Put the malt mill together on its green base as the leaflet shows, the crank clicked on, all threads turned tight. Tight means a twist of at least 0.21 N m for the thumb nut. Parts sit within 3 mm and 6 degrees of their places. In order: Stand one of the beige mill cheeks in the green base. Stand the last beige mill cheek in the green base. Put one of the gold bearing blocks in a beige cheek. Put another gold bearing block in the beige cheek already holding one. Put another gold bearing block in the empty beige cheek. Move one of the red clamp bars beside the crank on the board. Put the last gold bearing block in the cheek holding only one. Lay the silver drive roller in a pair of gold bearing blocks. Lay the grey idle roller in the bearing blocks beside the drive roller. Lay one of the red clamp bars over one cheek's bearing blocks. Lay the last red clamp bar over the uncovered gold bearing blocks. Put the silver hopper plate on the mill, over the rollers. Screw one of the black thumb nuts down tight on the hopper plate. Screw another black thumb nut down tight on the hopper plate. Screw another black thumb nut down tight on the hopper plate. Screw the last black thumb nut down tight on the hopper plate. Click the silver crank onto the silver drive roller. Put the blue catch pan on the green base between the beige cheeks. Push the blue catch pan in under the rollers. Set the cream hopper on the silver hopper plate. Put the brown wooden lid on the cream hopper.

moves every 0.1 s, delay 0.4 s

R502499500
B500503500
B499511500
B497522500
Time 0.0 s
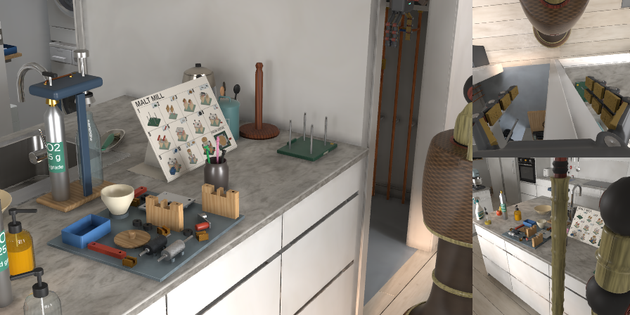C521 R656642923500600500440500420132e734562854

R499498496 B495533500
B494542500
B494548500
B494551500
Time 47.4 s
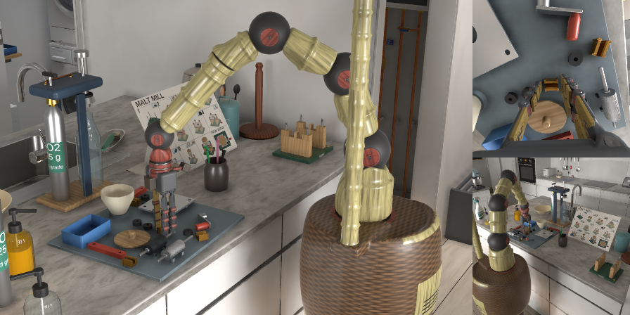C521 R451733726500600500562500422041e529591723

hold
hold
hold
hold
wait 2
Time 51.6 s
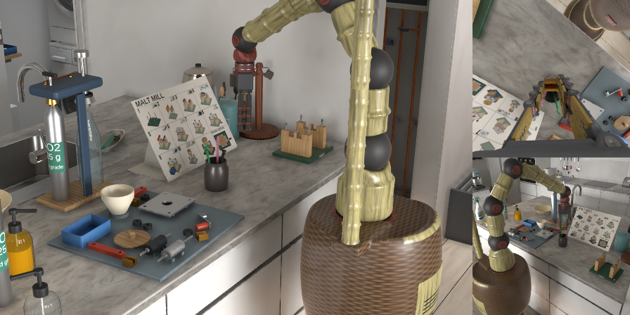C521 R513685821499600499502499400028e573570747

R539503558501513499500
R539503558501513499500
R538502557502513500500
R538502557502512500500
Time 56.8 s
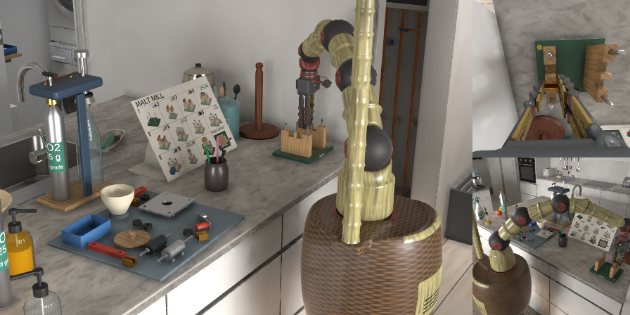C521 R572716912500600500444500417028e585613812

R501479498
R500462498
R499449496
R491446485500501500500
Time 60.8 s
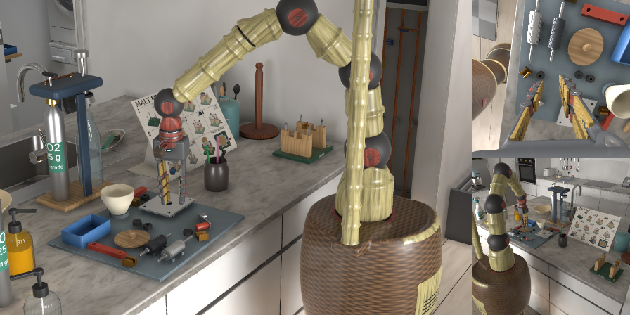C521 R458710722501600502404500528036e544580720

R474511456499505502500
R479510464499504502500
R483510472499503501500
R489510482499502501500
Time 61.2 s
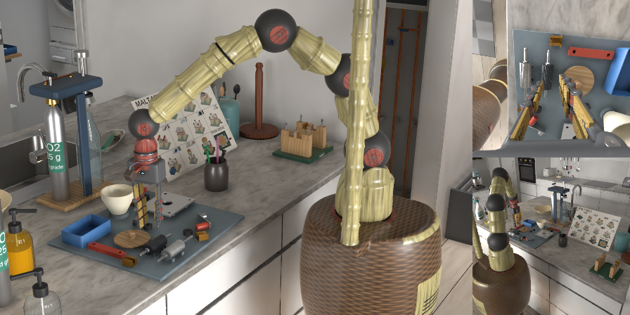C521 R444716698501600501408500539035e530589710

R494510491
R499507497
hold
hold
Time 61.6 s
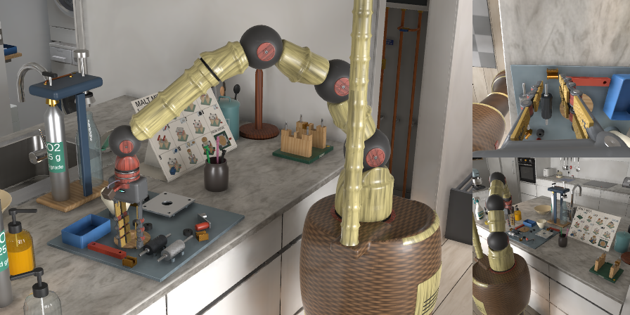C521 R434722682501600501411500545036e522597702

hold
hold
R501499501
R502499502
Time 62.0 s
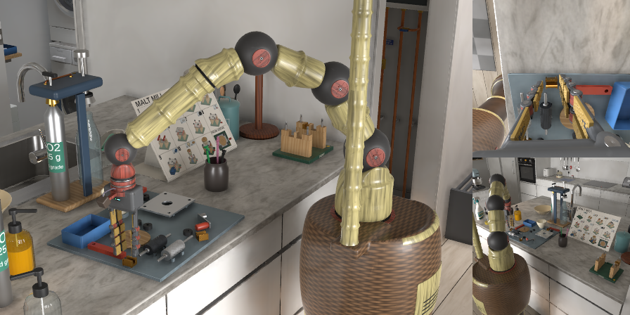C521 R432725680500600501411500546036e520599701

hold
hold
hold
R502504501
R502510502
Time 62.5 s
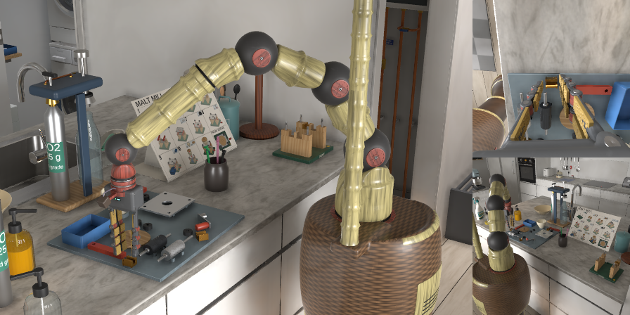C521 R432725680500600500411500546036e520599701

R502514502
R501513501
R502511501
R502507501
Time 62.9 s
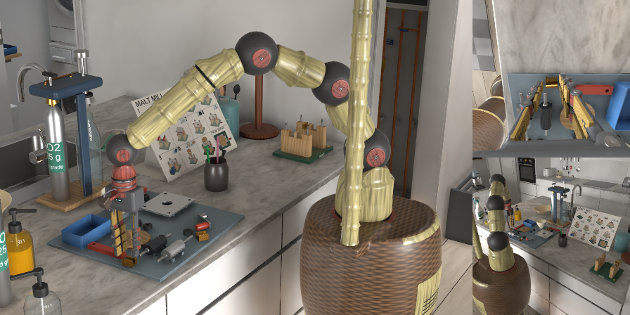C521 R433727680500600500411500546036e519600701

hold
R502499500
R502498500500500500485
hold
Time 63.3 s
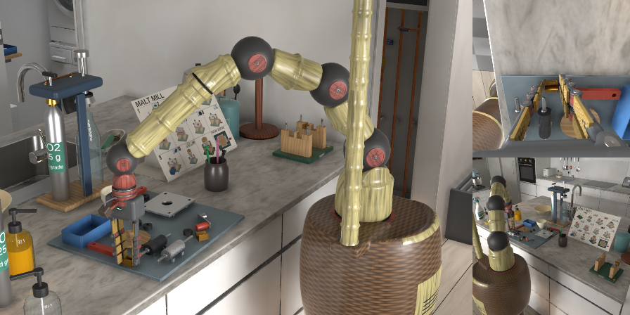C521 R433733681500600500411500546036e517603701

hold
hold
hold
hold
hold
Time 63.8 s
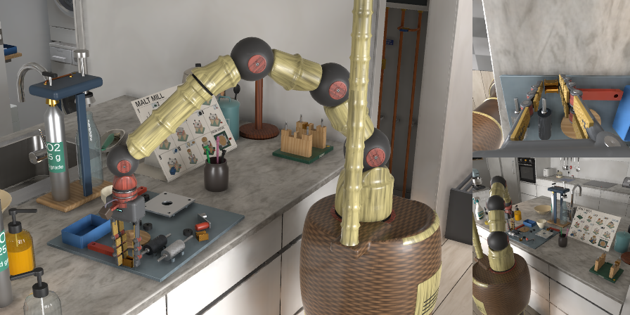C521 R433733681500600500411500546036e517603701

hold
R501496500
R501491500
R501485500
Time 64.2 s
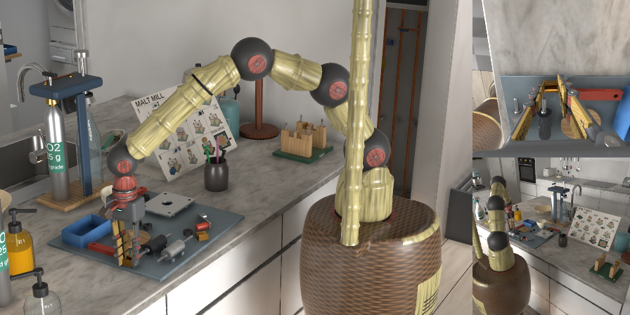C521 R433733681500600500411500546029e517603701

R502481500
R502481500
R502485500
R501489500
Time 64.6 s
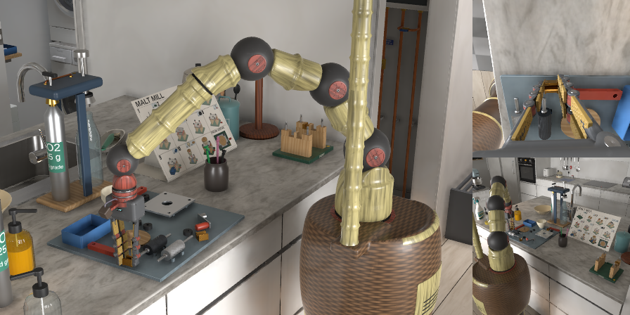C521 R433732681500600500411500546028e517603701

R500493500
hold
hold
hold
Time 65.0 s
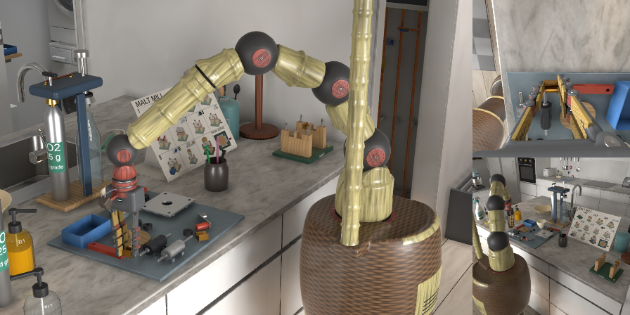C521 R433726681500600500411500546028e520599701

hold
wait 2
R503497501
hold
hold
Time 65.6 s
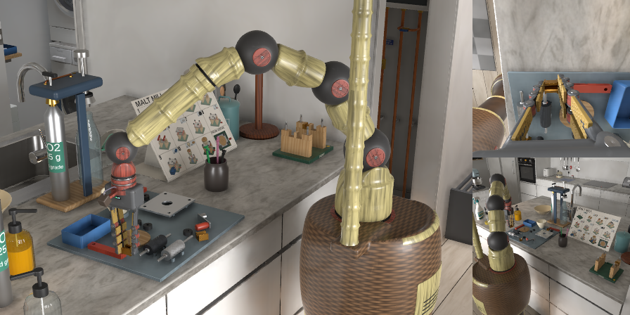C521 R433725681500600500411500546028e520599702

R501498500
hold
R504494503
R508487510500499500500
R516482522500497500500
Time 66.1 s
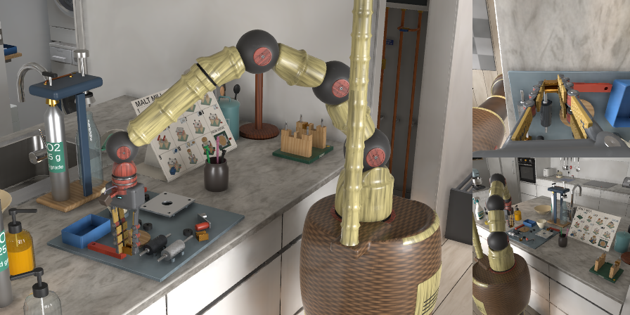C521 R433724681500600500411500546028e520599702

R526484537500496500500
R533487548500495500500
R537489554500493500500
R537490556500492499500
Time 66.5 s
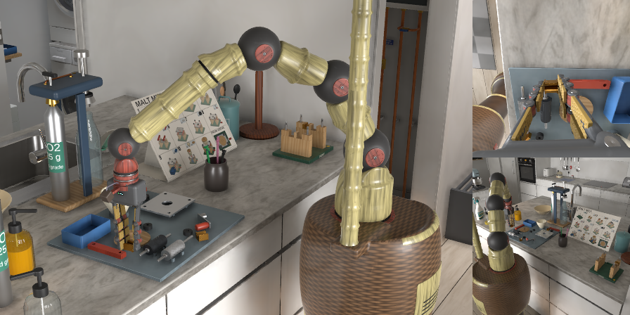C521 R435722683500600500411500545028e522597703

R538491556501492499500
R538491556501491499500
R539491556501490499500
R539491556501490499500
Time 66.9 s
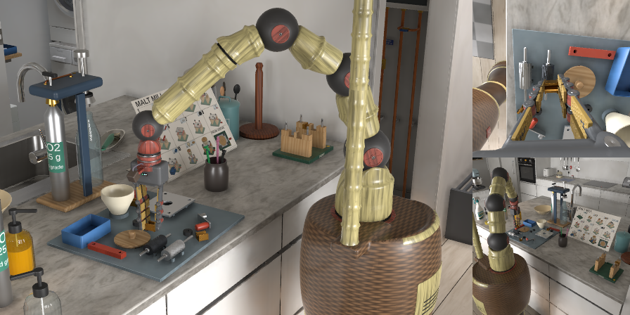C521 R448717704499600499407499537028e533587712

R538490557501489499500
R538490557501488499500
R538491557501488499500
R539491557501488499500
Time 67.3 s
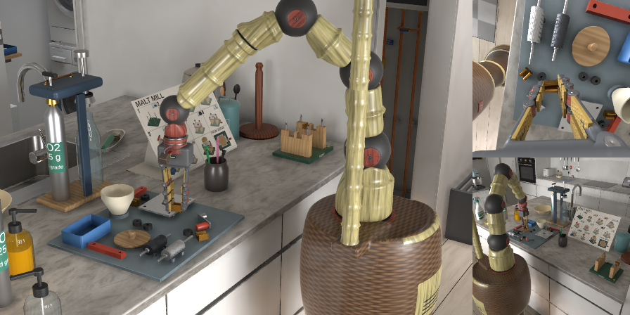C521 R462714725499600499403499526028e545580722

R538491557501488500500
R538490557501488500500
R538491557502487499500
R538491557502487499500
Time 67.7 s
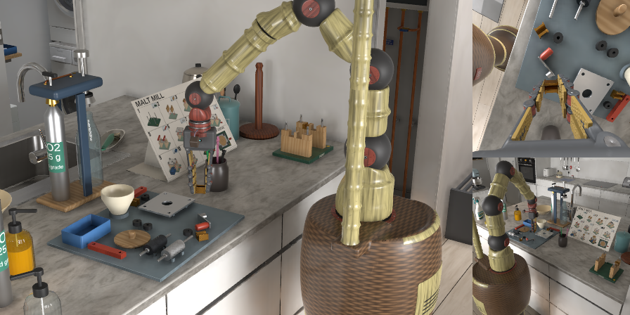C521 R480711753499600499400499507028e557575730

R538491557501487499500
R538490558501487499500
R538491558501487499500
R538491557501487499500
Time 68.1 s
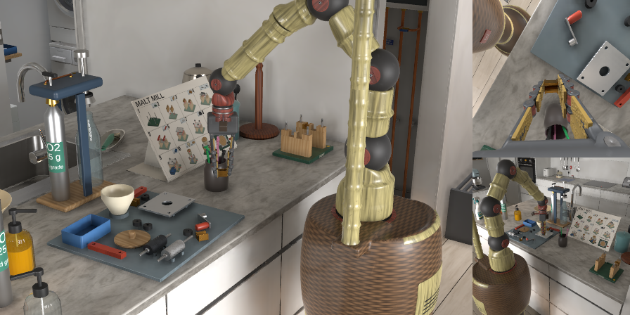C521 R496707777499600499401499489028e566572736

R538491557501486499500
R538490558502487499500
R539491558502487499500
R538491558501487499500
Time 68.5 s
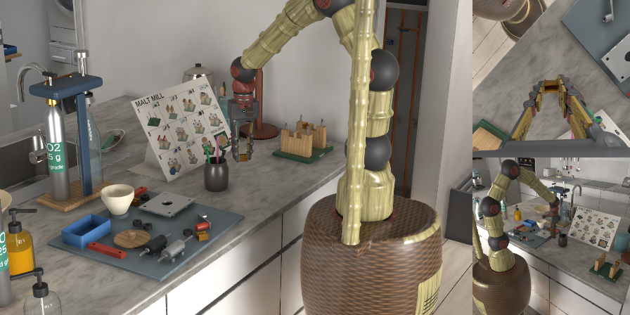C521 R511704801499600499405499470028e572572743

R538491558501488499500
R538491558501488499500
R538491557501488499500
R537491557501489500500
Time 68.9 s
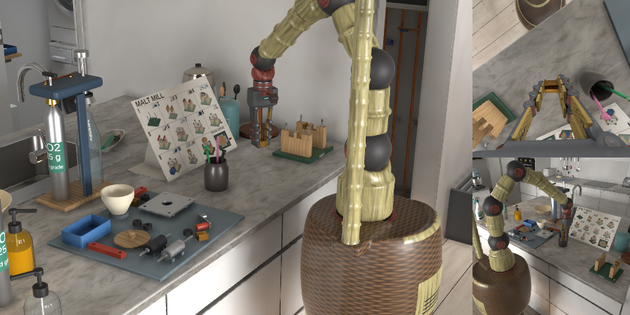C521 R527701825499600499412499452028e575573751

R537491557501489500500
R538491557502489499500
R538490557502490499500
R537490557501491499500
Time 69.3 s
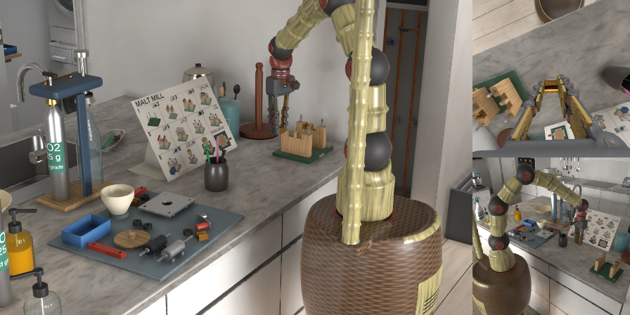C521 R543697850500600499422499438028e577576764

R537491557501491499500
R537492556501492500500
R536493554502493500500
R532502547502494499500
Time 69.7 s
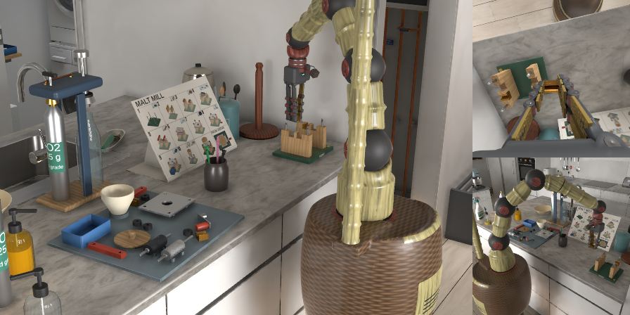C521 R559694874499600499432499427028e581582779

R524517535501496499500
R514528522
R506530510501499500500
R501525501
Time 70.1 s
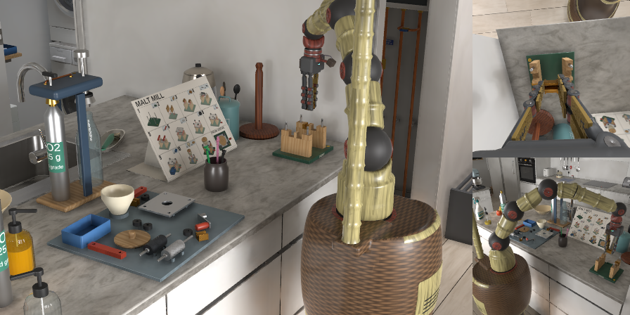C521 R574692898499600499441499419028e586593796

R500518498
R500510497
hold
R500499499
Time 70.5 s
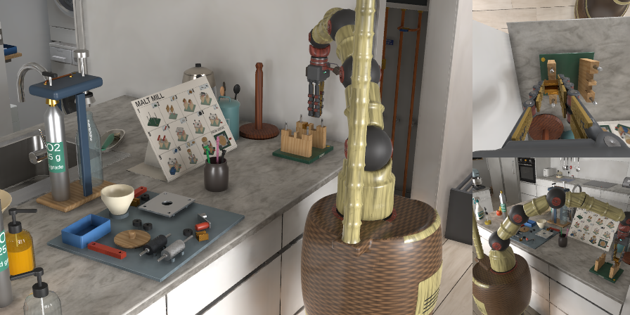C521 R580704907500600499444499417028e589604806

hold
hold
hold
hold
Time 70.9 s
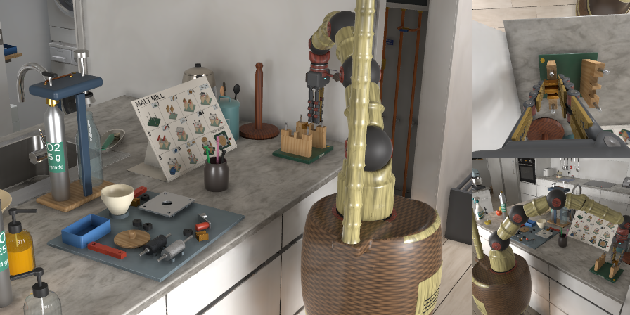C521 R580708907500600500444500417028e589606807

R499498497
R498498496
hold
R500497498
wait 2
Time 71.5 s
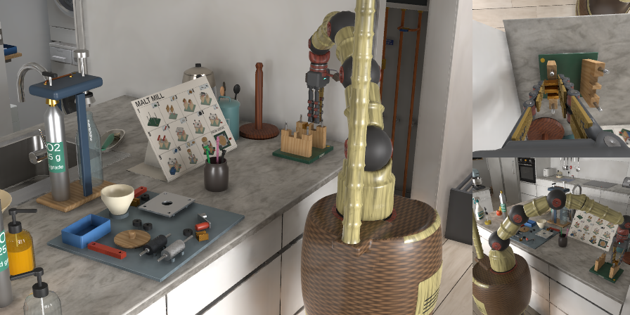C521 R580708907500600500444500417028e589606807

R500499498
R500501498
R500503498
R500503498
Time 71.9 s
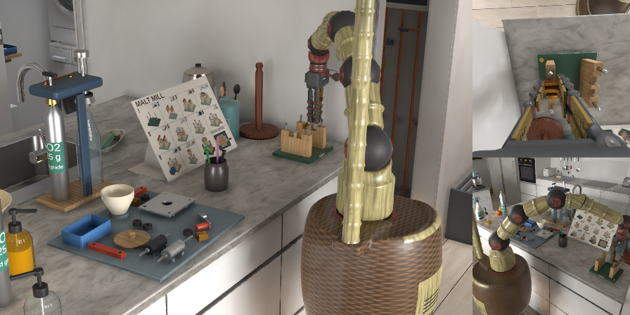C521 R579708907500600500444500417028e589605807

R501503498501500500500
R501503498
R500503498
R500503499
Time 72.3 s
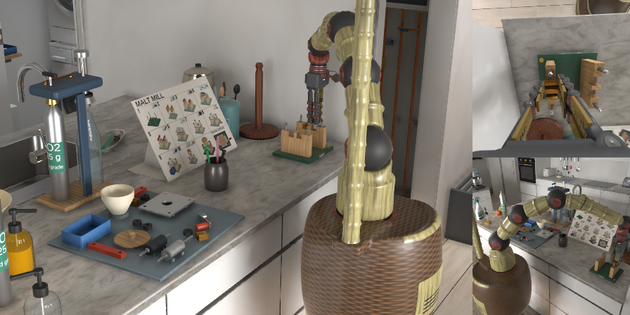C521 R579709907500600500444500417028e589606807

R500503499
R500503499
R500503498
R500503498
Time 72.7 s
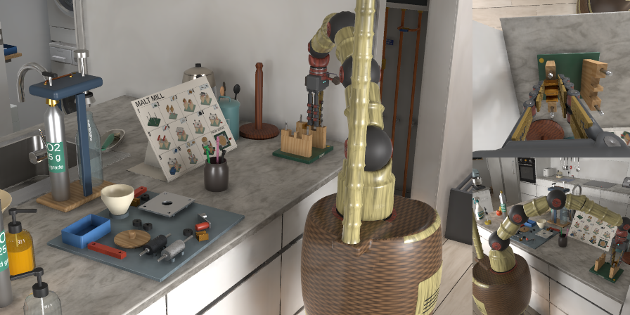C521 R579711906500600501444500417028e589606807

R501502498
R501502498
R500501498
hold
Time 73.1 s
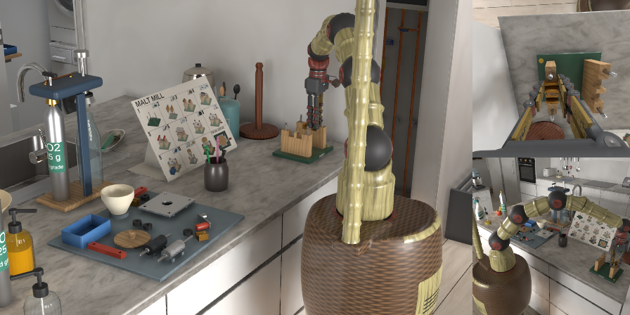C521 R579713907500600500444500417028e588607808

hold
R500498498500500500510
R501498499500500500507
hold
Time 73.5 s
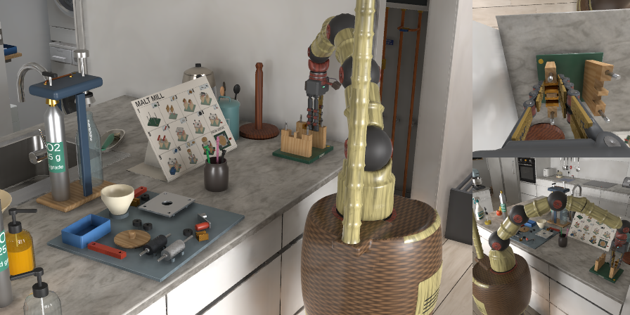C521 R580716907500600500444500417028e588608808

hold
R500498498
R500491498
R500480498
R500464498
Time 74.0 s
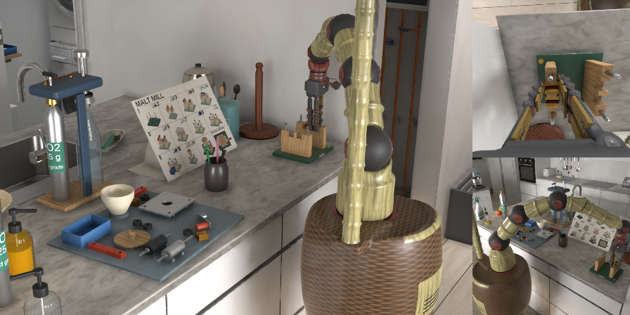C521 R580716907500600500444500417034e588608808

R499451497
R493450485
R483459467500501500500
R475478450499502500500
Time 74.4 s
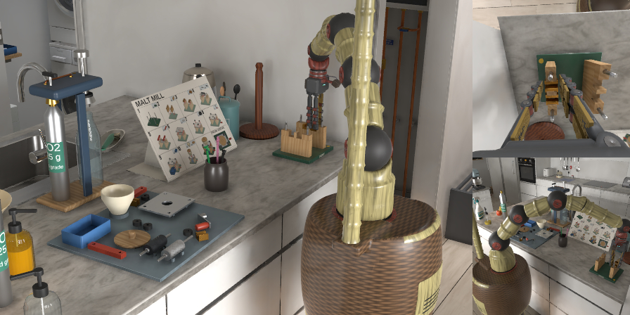C521 R580712907500600500444500417035e589607807

R471494443499503500500
R469507441499504500500
R469510441499505500500
R470509440499505500500
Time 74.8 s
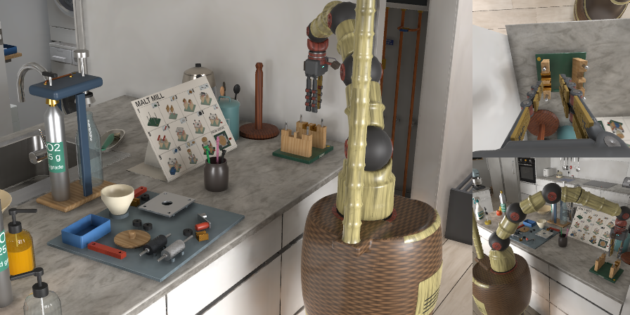C521 R576694900500600501443501418036e588596798

R470508440499504500500
R469508440499504501500
R469508440499505501500
R469508441499506500500
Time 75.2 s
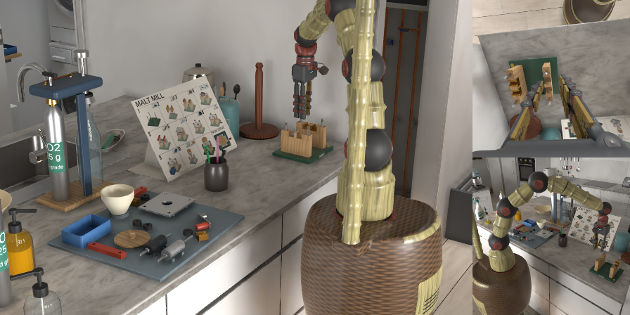C521 R565694879500600501439501420036e583584781

R469509441499506500500
R469509440499506501500
R470508440499506501500
R470508441499506501500
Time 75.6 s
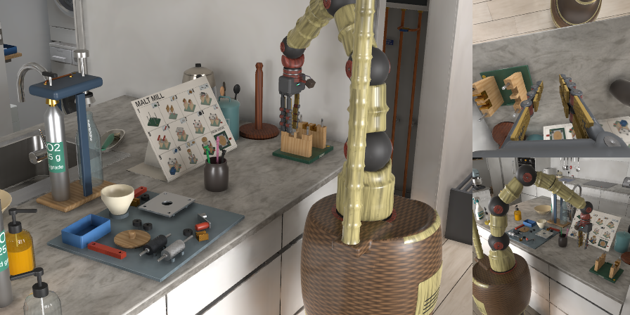C521 R550699851500600501433501425036e580577765

R469508441499506501500
R469509441499506501500
R469509441499505500500
R469508441499505500500
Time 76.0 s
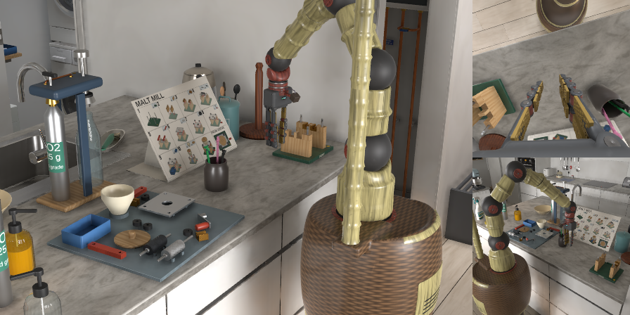C521 R537703826500600501427501432036e579573751

R469508442499506501500
R470509441499506501500
R470509442499506501500
R469508442498505501500
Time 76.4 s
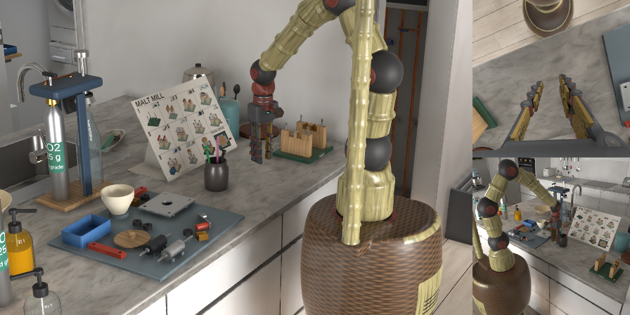C521 R524708800501600501421501438036e577571741

R469508442498505502500
R469509442498505502500
R470509442499505501500
R469508443499504501500
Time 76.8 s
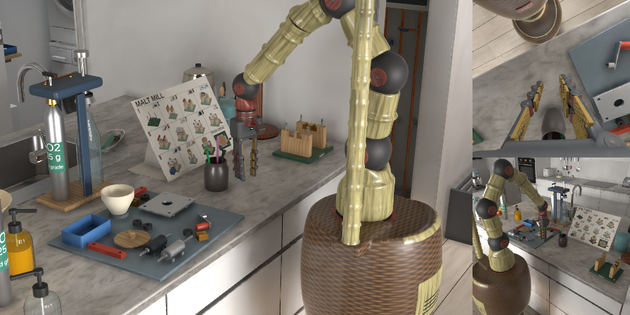C521 R511712775501600502416502445035e574571734

R470508444498504501500
R472508448498503501500
R476507454498502501500
R480506463499502501500
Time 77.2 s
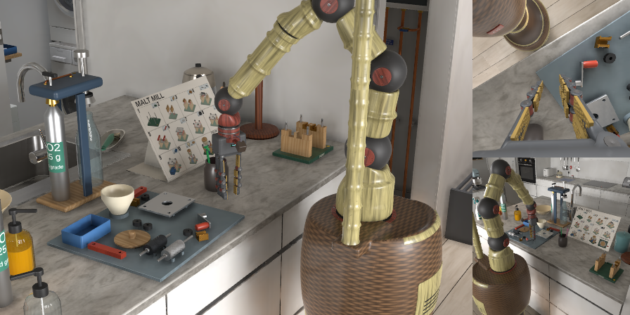C521 R498716750501600502412501452036e568573728

R484507470499502501500
R489508479
R494508487
R497505494
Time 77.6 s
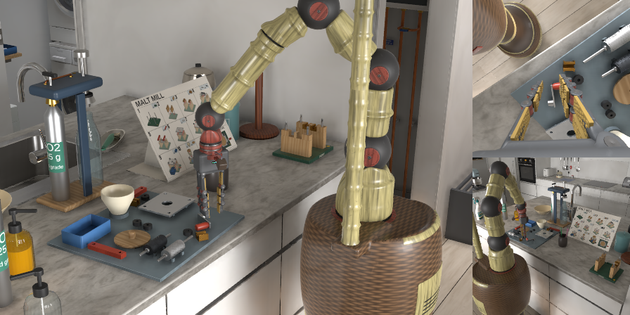C521 R486720728501600501410501456036e558576723

hold
hold
hold
hold
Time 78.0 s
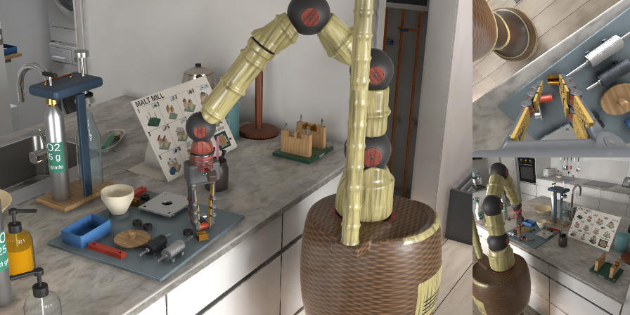C521 R481724718500600501410501457036e552578719

R501499501
R502499502
R502499502
hold
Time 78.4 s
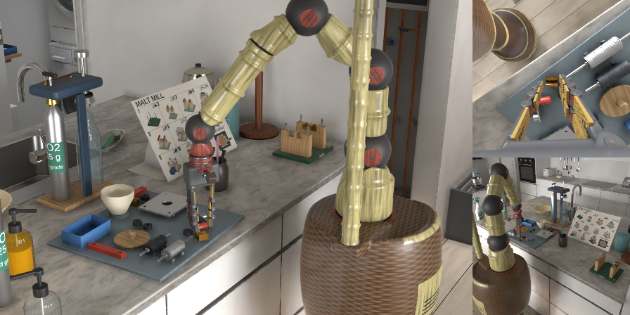C521 R480725718500600500410500457036e552579719

hold
R501505499
R501511499
R501514499
R501513499
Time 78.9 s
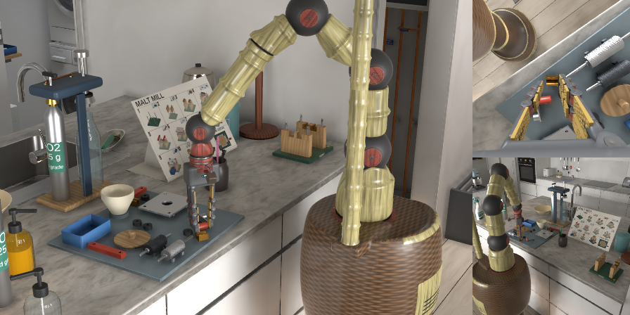C521 R480725718500600500410500457036e552579719

R502511500
R502507500
hold
hold
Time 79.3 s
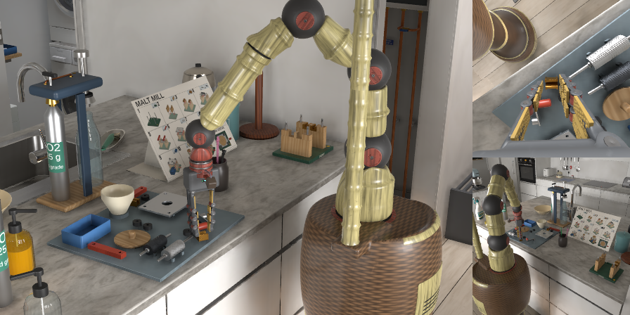C521 R480729718500600500410500457036e549581719

R501498501500501501485
hold
R501499500500500500500
hold
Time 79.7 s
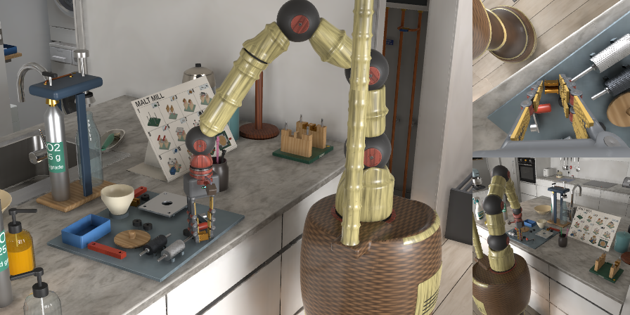C521 R480733718500600500410500457036e546583719

hold
hold
hold
hold
